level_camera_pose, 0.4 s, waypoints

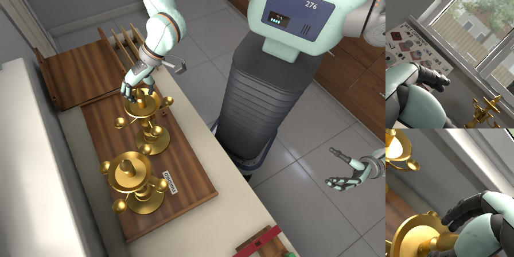R -134 515 395, 0 100 0, -91 0 -42, 37, tips 13 14 104, 20 63 106, 5 64 105. L 396 580 216, -92 -9 37, 37 9 93, 81, tips 13 10 103, 18 -89 104, 3 -89 105. Camera 829, 2 87 49, 100 -2 0
R466629349500600500409500458037t500500500i500500500m500500500 L599645304408491537537509593081t500500500i500500500m500500500

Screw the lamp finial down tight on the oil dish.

R466629349500600500444500417037
